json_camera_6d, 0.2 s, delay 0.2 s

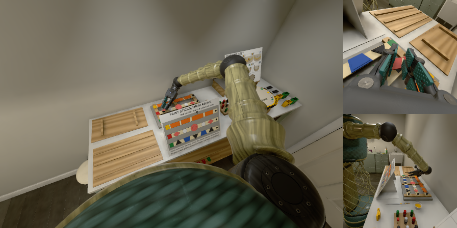R -52 -58 989, -47 88 -9, -84 -41 36, 21. Base. Head -27 50. Camera 817, 0 -65 -76
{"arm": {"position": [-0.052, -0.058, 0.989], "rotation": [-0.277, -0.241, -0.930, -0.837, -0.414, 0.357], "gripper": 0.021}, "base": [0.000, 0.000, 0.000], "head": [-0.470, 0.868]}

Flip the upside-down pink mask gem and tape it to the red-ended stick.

{"arm": {"position": [-0.103, -0.052, 0.973], "rotation": [-0.368, 0.046, -0.929, -0.867, -0.378, 0.325], "gripper": 0.020}, "base": [0.000, 0.000, 0.001], "head": [-0.470, 0.868]}
